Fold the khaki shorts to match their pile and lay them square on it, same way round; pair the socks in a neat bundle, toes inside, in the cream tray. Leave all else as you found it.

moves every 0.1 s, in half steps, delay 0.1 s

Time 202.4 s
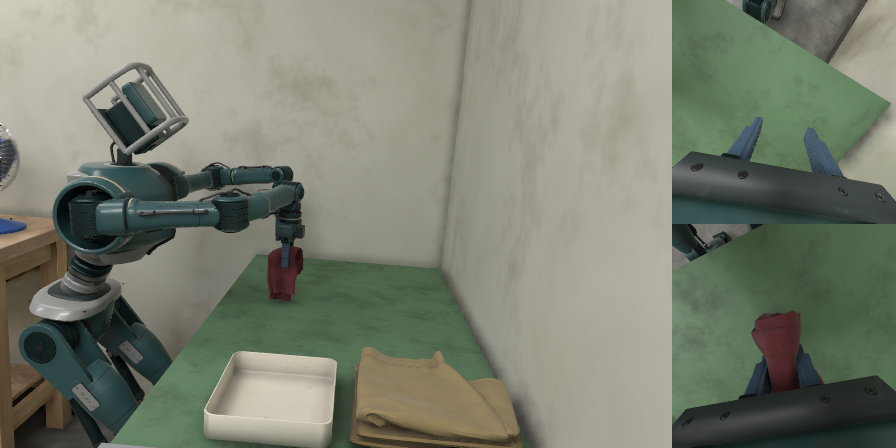C512 R472611628500600500519500598028e443562559 L459608700500600501479500598058e394564735

R502490487502498501500
R503482473
R504478462
R503480459
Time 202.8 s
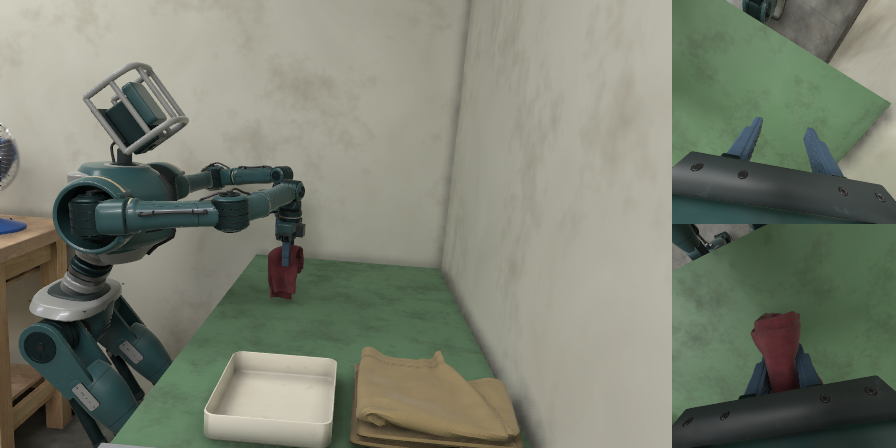C512 R472608624500600500518500598028e443560554 L459608700500600501479500598058e394564735

R504482455
R506484448
R506486441
R507486435
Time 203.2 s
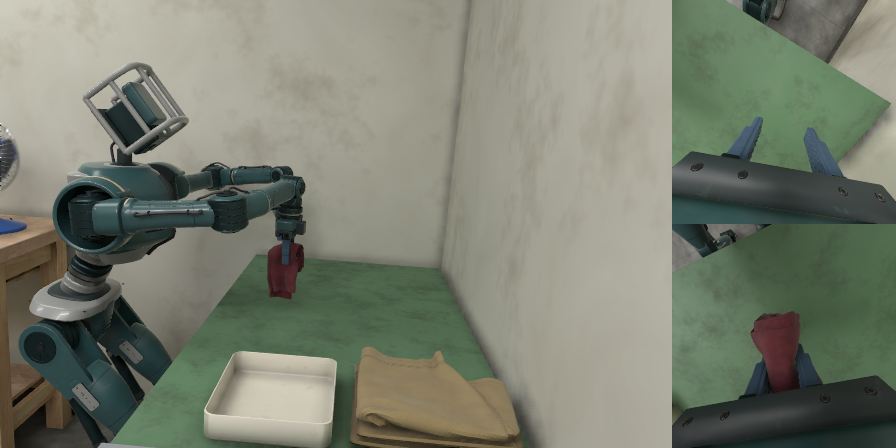C512 R473604614500600500518500598028e443559543 L459608700500600500479500598058e394564735

R508486426
R510488417500502500500
R510490410
R510488406
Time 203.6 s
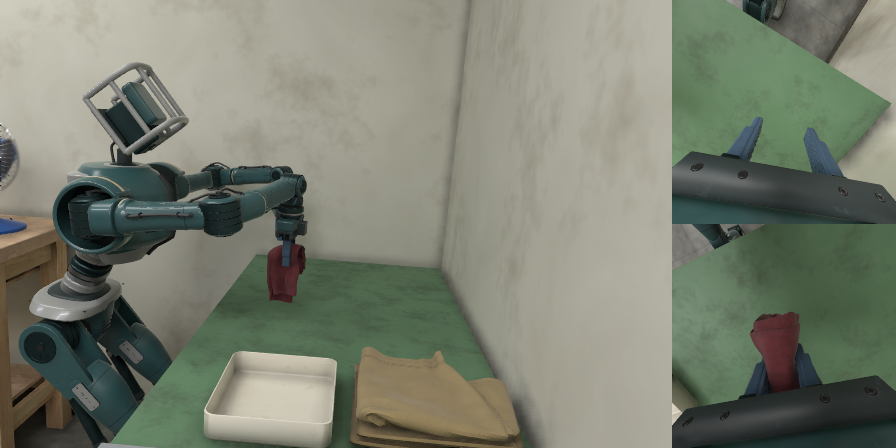C512 R475602599500600501518499598028e442558532 L459608700500600500479500598058e394564735

R511488401499502502500
R512490400
R512492400500502500500
R512494402498502499500
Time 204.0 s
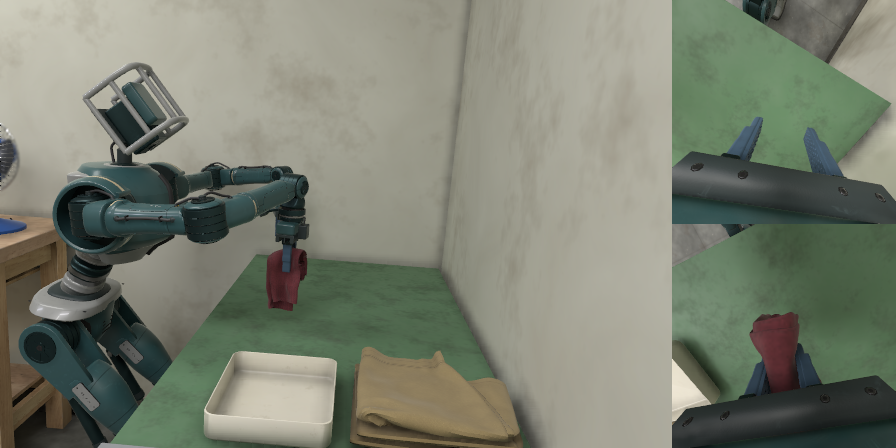C512 R477599575500600501520499598028e435559511 L459608700500600500479500598058e394564735

R511496404
R512498410499502502500
R513500412
R513500412500502500500
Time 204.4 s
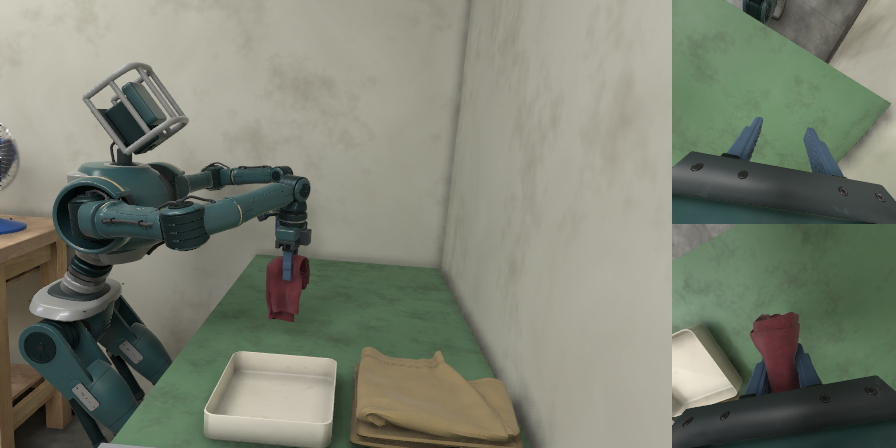C512 R479599557500600500521500598028e430559502 L459608700500600500479500598058e394564735

R515500413500504500500
R516500415
R516500415498502499500
R516500415498502499500
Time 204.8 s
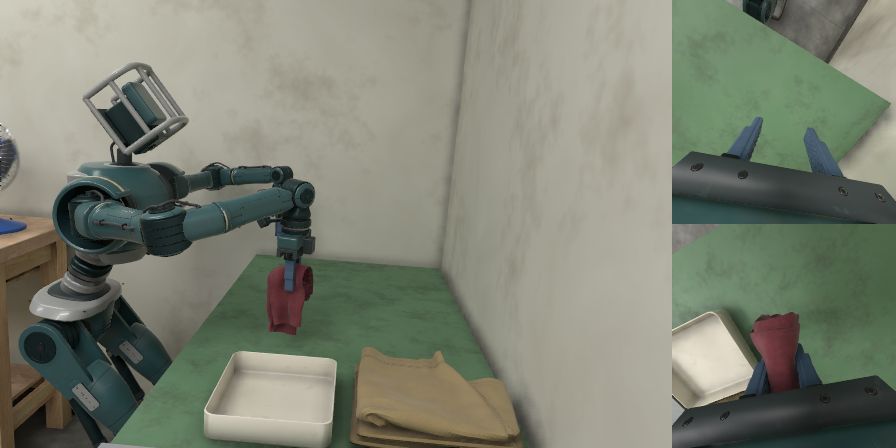C512 R483599536500600501523499597028e422561493 L459608700500600500479500598058e394564735

R515500421
R513502427500502500500
R511502433
R510502439498502499500
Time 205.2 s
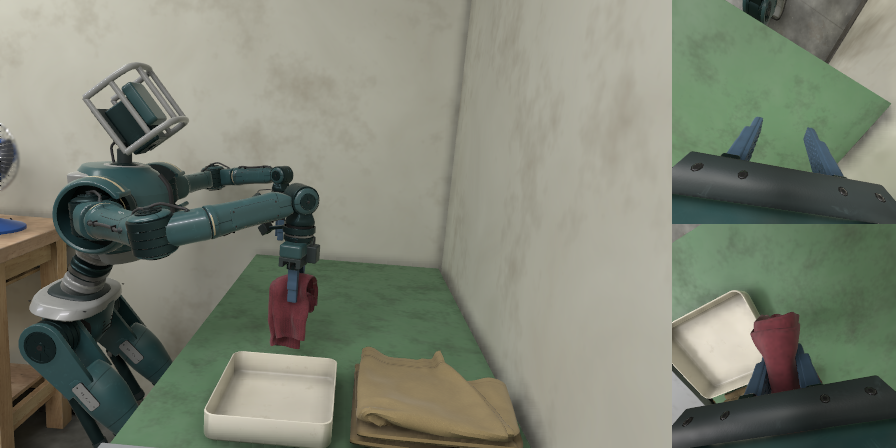C512 R486599521500600501524499597028e419561490 L459608700500600500479500598058e394564735

R507506450
R507512457503500499500
R506520463
R502524468504500498500
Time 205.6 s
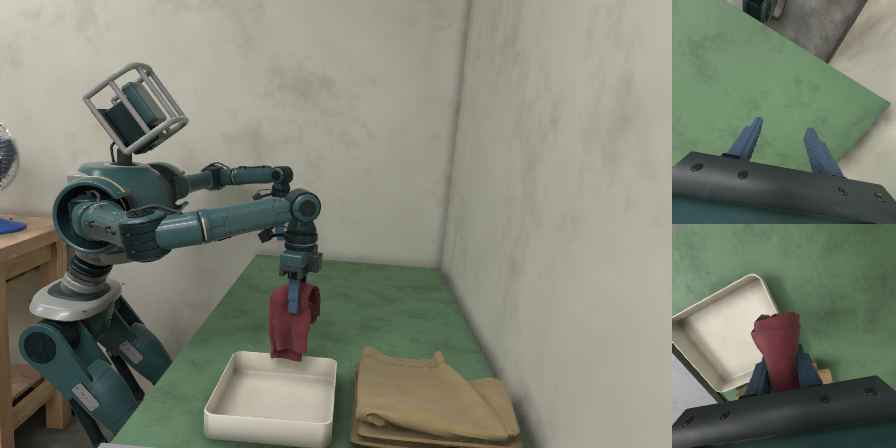C512 R487600509500600502524499597028e417562488 L459608700500600500479500598058e394564735

R501526474504500498500
R499528480504500498500
R498530484504500498500
R496530485503502499500
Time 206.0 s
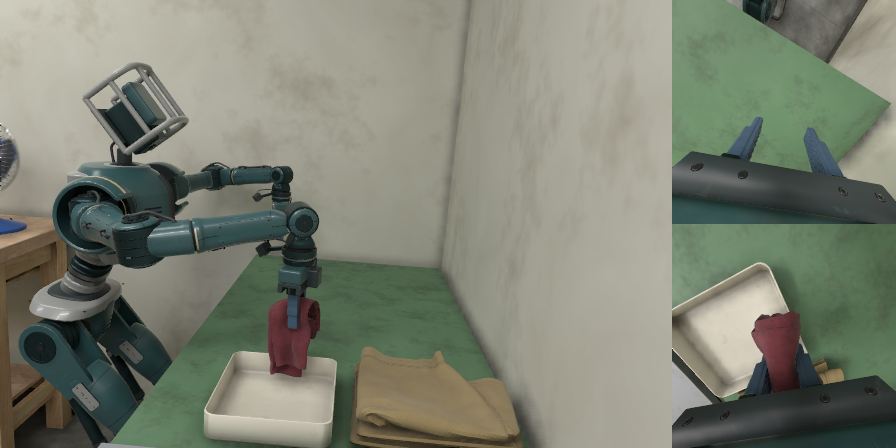C512 R487607503501600505524495597028e414565485 L459608700500600500479500598058e394564735

R496530485503500499500
R495528482
R496524478e489502491
R495522472
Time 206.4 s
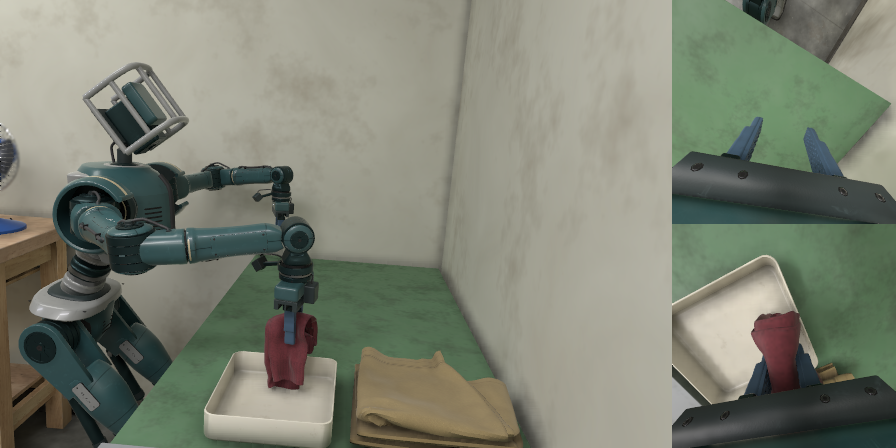C512 R487613499502600507524493597028e411567483 L459608700500600501479500598058e394564735

R493520467
R491520463
R492518466
R492518466
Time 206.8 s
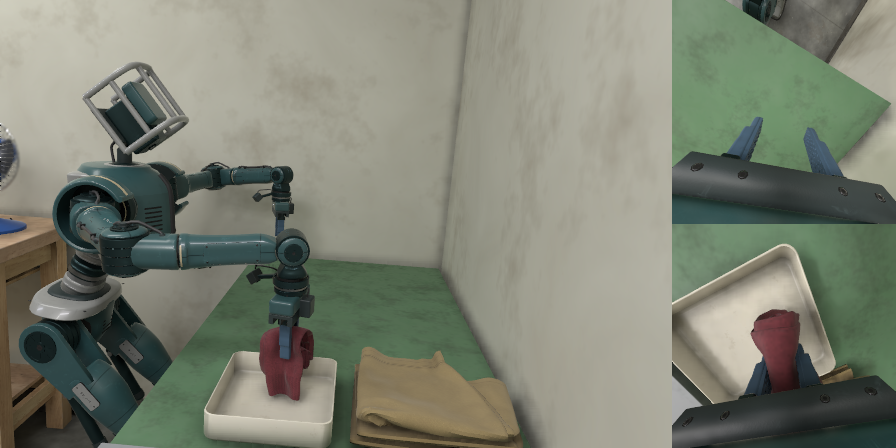C512 R485617493502600507524493597028e409568482 L459608700500600501479499598058e394564735

R492520466
R492522466497502501500
R492522468496500502500
R492520468494500501500
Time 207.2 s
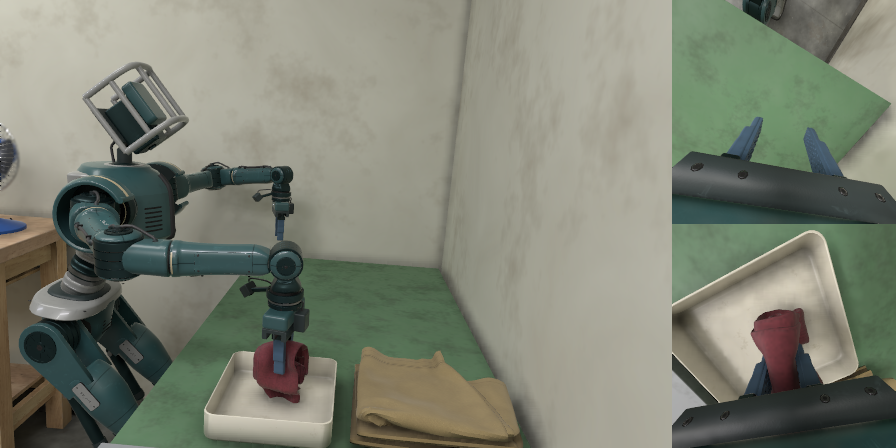C512 R483622485501600506525494597028e407570480 L459608700500600501479500598058e394564735

R493520471494500501500
R492520473494500501500
R494520477492500502500
R496518478492500502500
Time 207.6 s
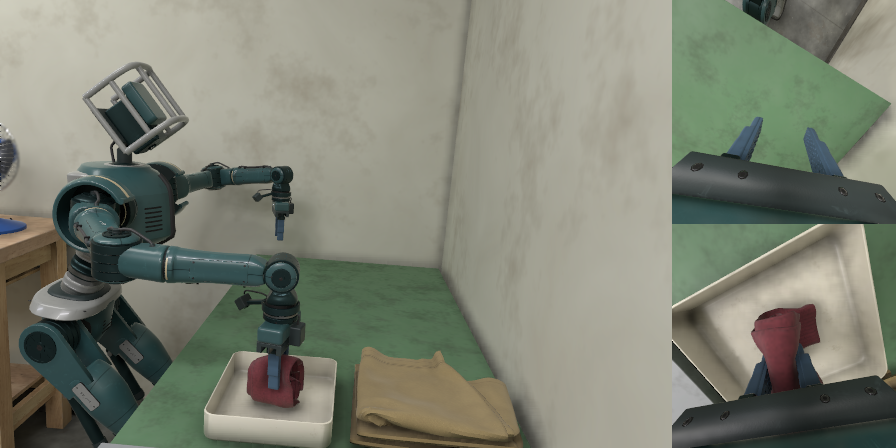C512 R482626479500600503524497597028e406570480 L459608700500600501479500598058e394564735

R496516481492500502500
R497514483492500502500
R496514488491500503500
R497512493491500503500
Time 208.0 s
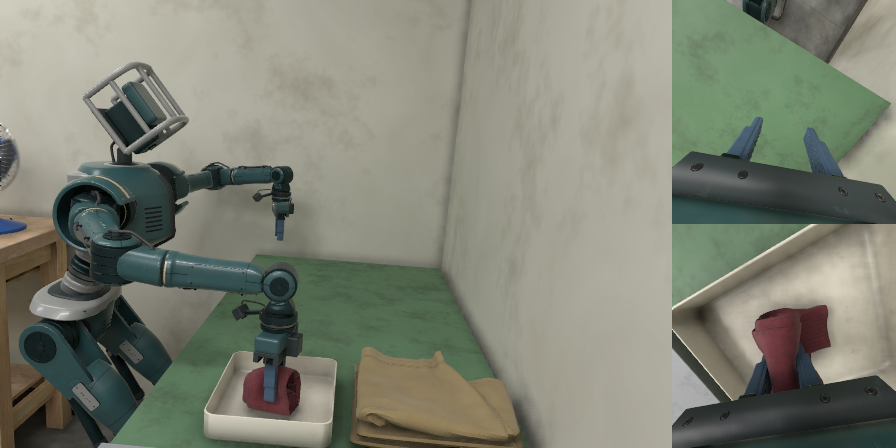C512 R481630475499600496525504597028e406571480 L459608700500600501479500598058e394564735

R498510496489500502500
R500510500489500502500
R500508500489500502500
R500508500488500504500
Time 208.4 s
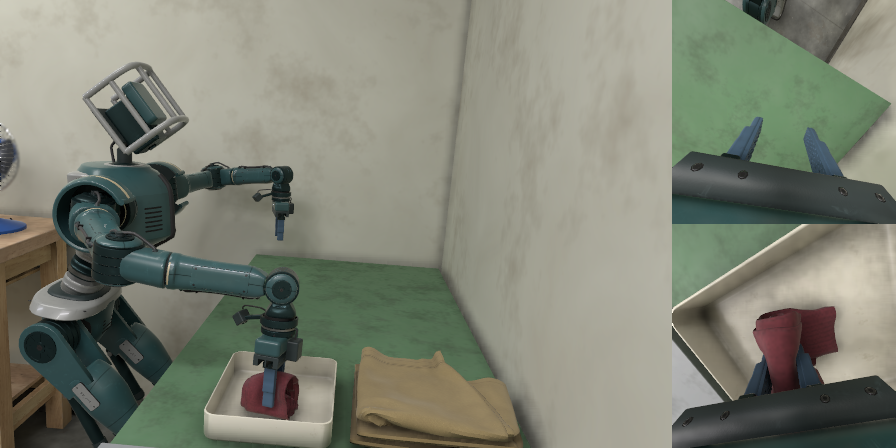C512 R481632474497599488524512596028e407572481 L459608700500600501479500598058e394563735

R501506503488500504500
R502504504489500502500
R501502503492500502500
hold
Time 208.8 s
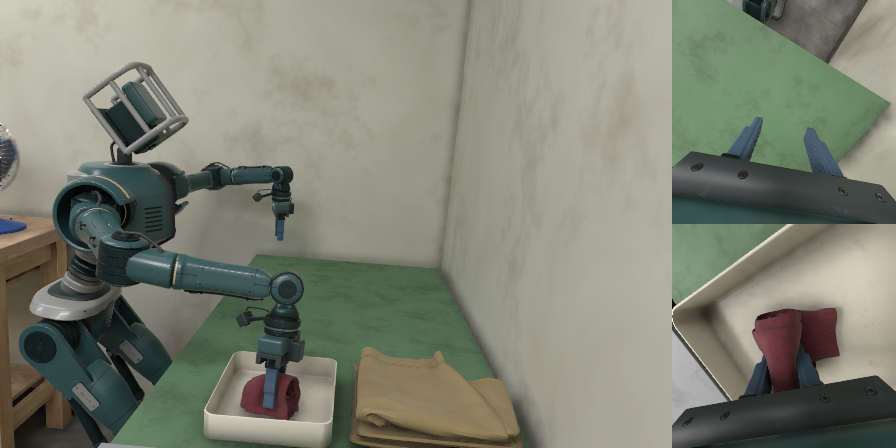C512 R481633474495598479524522595028e409572482 L459608700500600501479500598058e394563735

hold
hold
R500502500493500503500
R501502503485500504500
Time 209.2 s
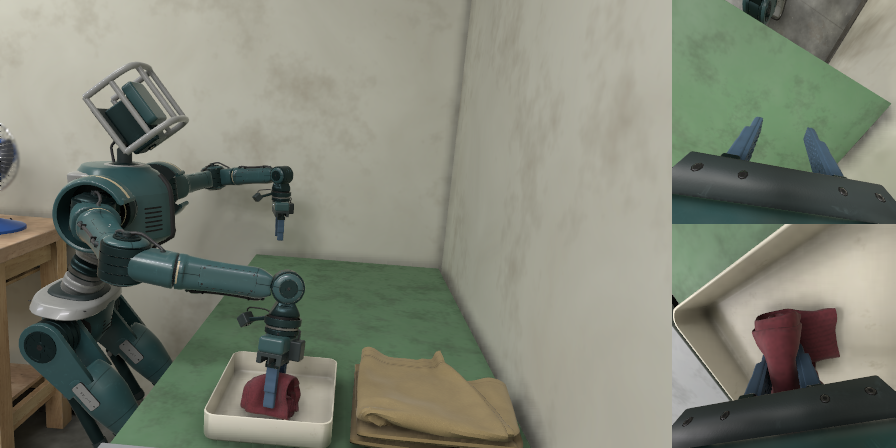C512 R481634474494597478524523594028e409572482 L459608700500600501479500598058e394563735

R503500507481500504500
R503498507481500504500
R501500506482500505500
R501500506482500505500
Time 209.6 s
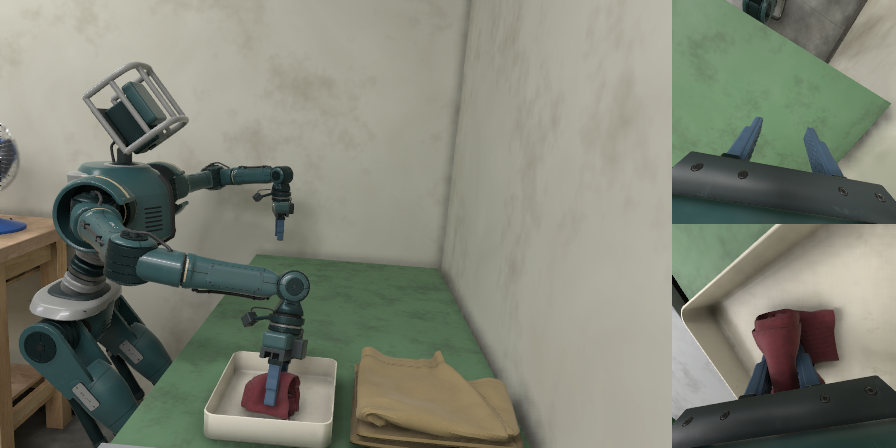C512 R481633475491593464523537590028e413572484 L459608700500600501479499598058e394564735

R501500506481500507500
R502500504482500505508
R502498504489500502500
R502498508497500501511
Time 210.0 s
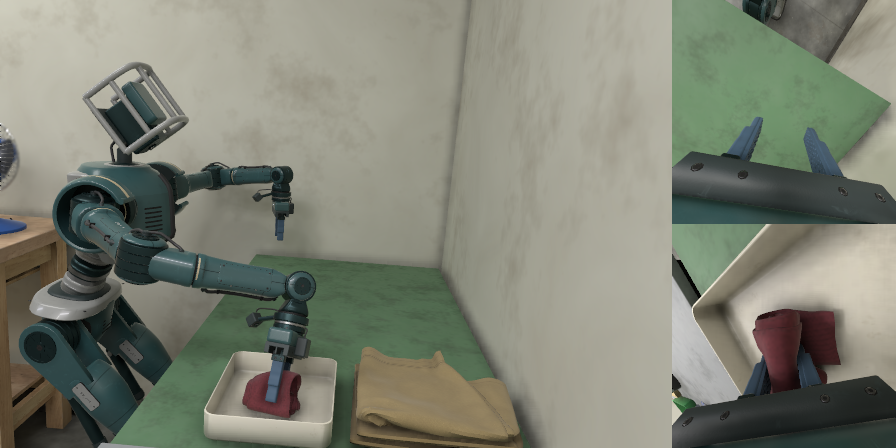C512 R481633476487587452522549584036e416572487 L459608700500600501479500598058e394563735

R502498508
R502500508500500500509
R502498508
R502498508500500500510
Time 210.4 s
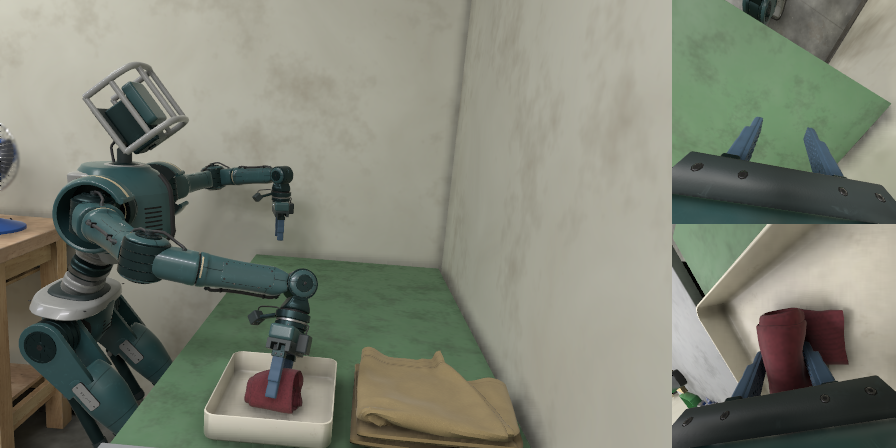C512 R482632478487587452522550584052e416572487 L459608700500600501479500598058e394563735

R502498508
R502498508502500501509
R502498508
R502498508500500500508
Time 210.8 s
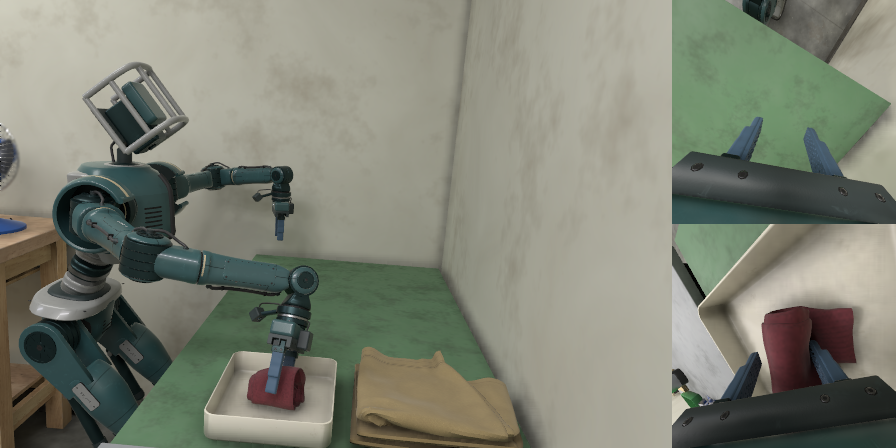C512 R482631480487587452522550584070e417571488 L459608700500600500479500598058e394563735

R503496509
R503498509500498500508
R503496507
R501498506
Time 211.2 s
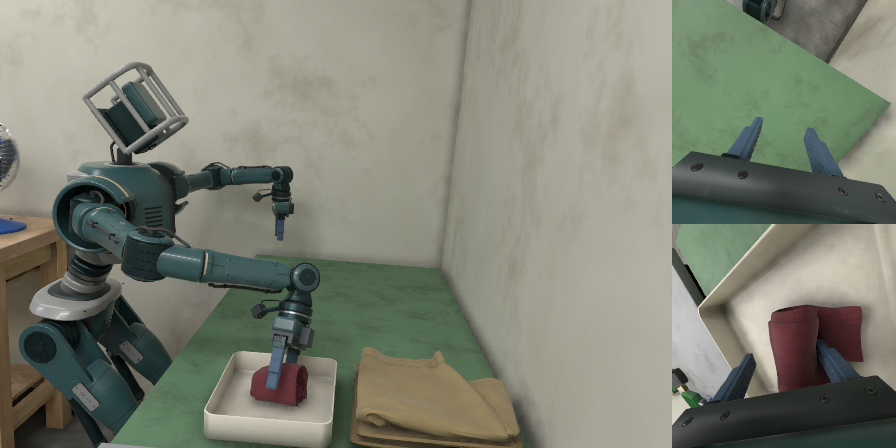C512 R483630482488587452522550584085e418571488 L459608700500600500479500598058e394564735

hold
hold
hold
hold
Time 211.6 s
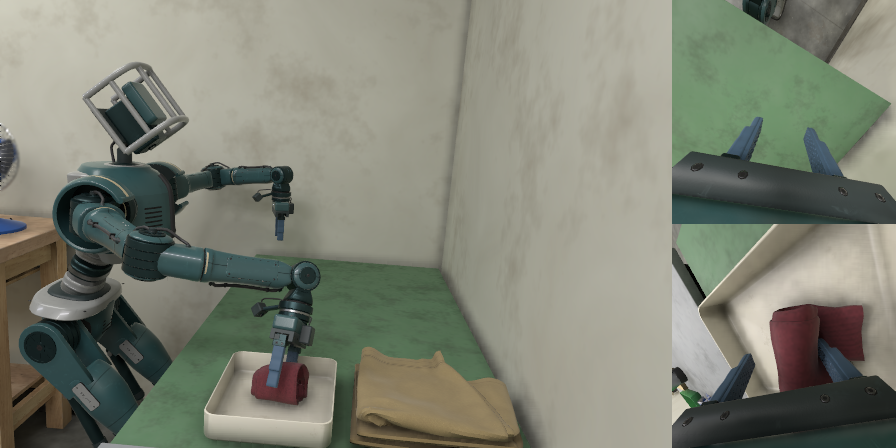C512 R483629482488587452521550584085e418571488 L459608700500600501479500598058e394564735

hold
hold
R500500500
hold
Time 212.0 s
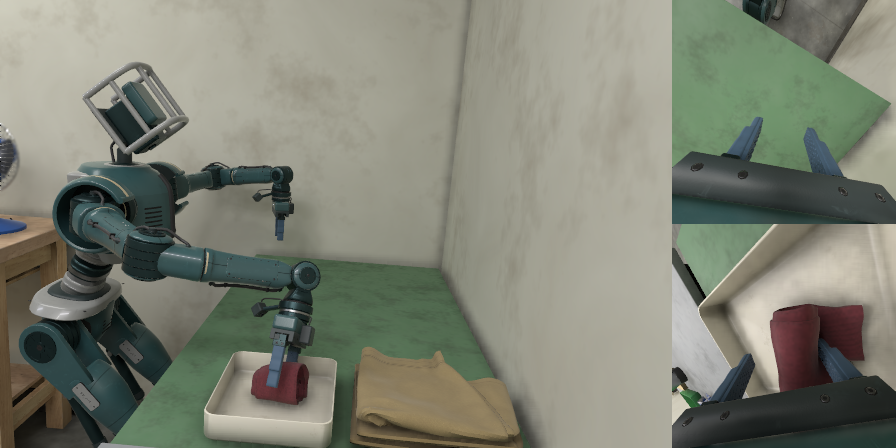C512 R483629482488587452521550584085e418571488 L459608700500600501479500598058e394563735

hold
hold
hold
hold
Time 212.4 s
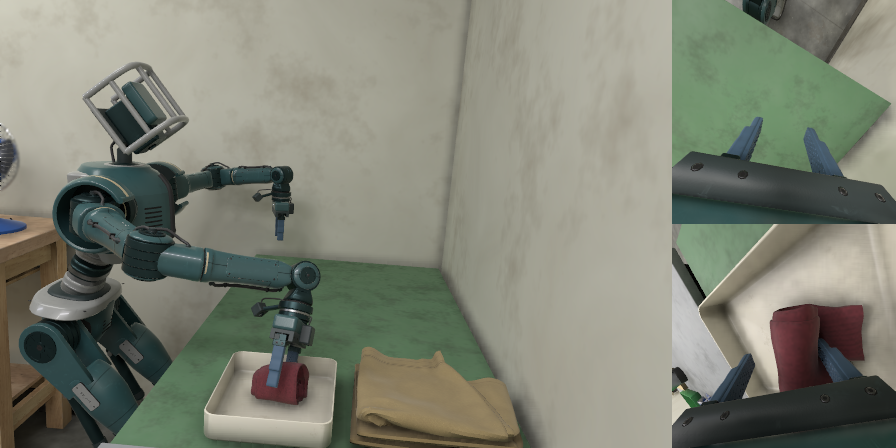C512 R483629482488587452521550584085e418571488 L459608700500600501479500598058e394563735

hold
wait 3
R500494500504502501500
R500490500508502498500
R502486501514500497500
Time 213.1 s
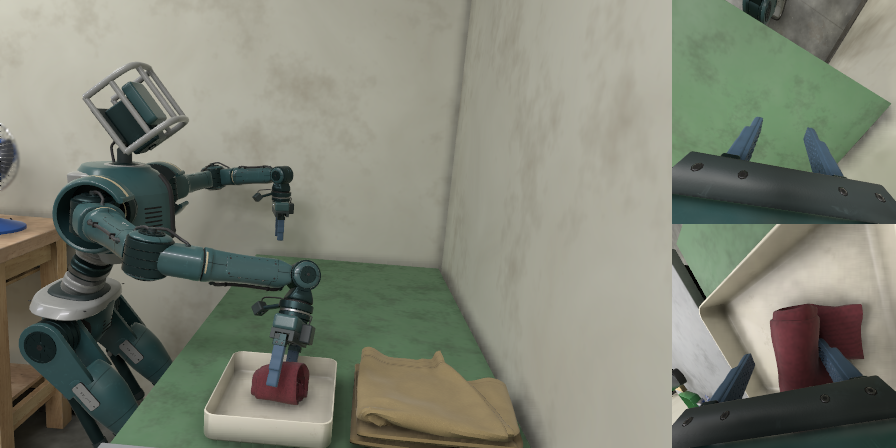C512 R483629482487588454522548585085e418571488 L459608700500600501479500598058e394564735

R502486501519500496500
R502486501523500494500
R501486503526500493500
R501486503527500492500
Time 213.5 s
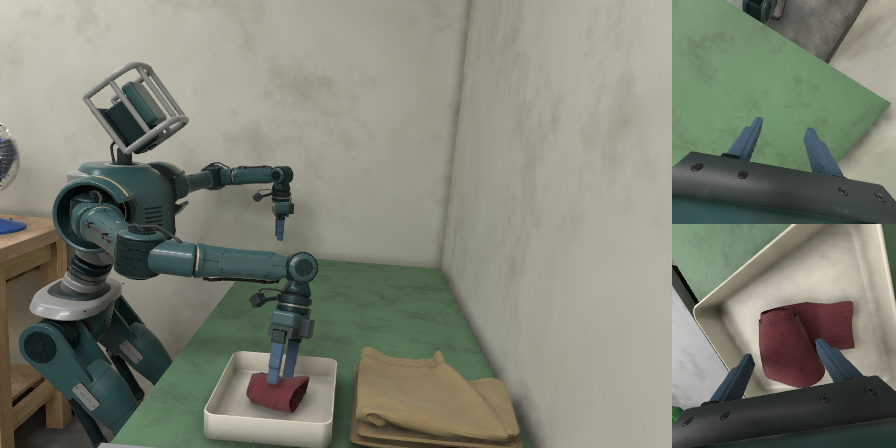C512 R483625483492595470524531592085e414569485 L459608700500600500479500598058e394564735

R502486501527500492500
R500486500526500493500
R500486500526500493500
R500488500525502495500
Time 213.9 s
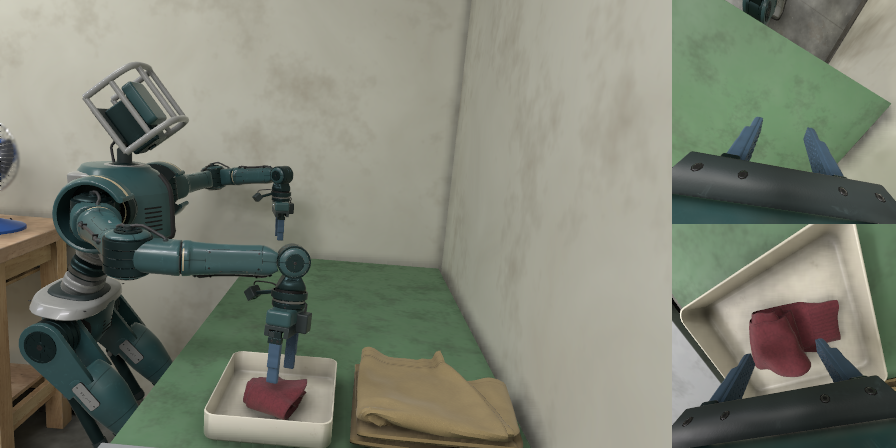C512 R483622483497599490525511596085e410569482 L459608700500600500479500598058e394564735

R500490500523502494500
R500490500521500494500
R499490497518500495500
R500492500518500495500
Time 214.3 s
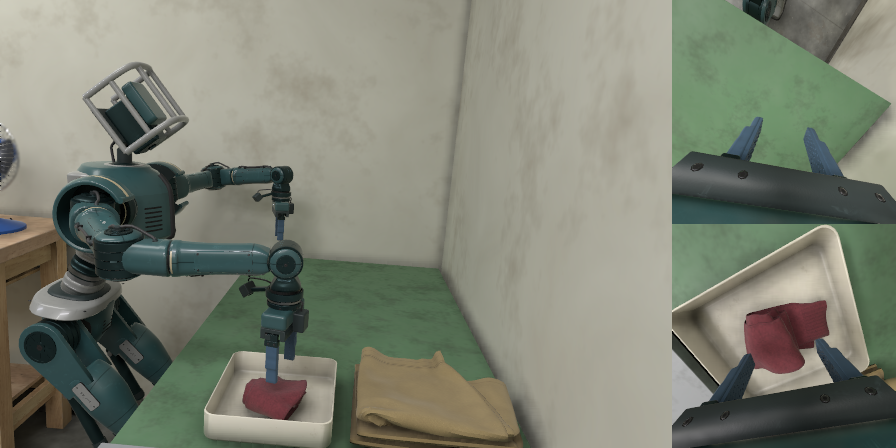C512 R483620483501600506525494597085e407569480 L459608700500600501479500598058e394563735

R500492500517500497500
R501496498509500497500
hold
hold
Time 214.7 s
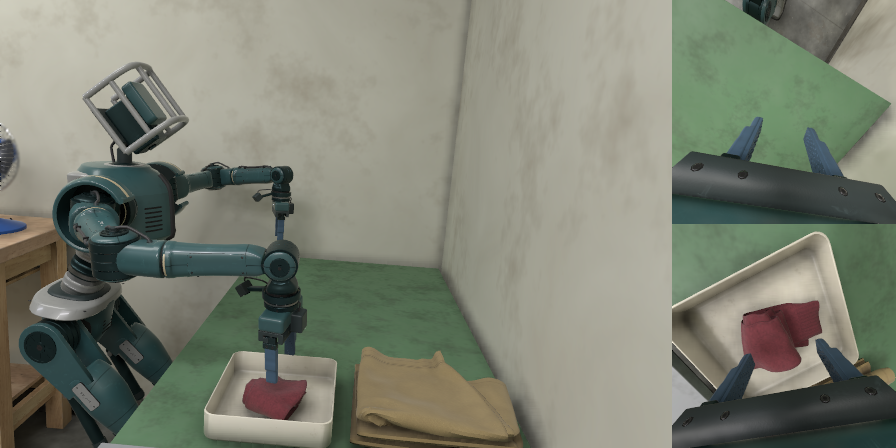C512 R483619483504599514525486596085e406569480 L459608700500600501479500598058e394564735

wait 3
R497502493499500502522
R497506486
R497508483496502502500
R497510486
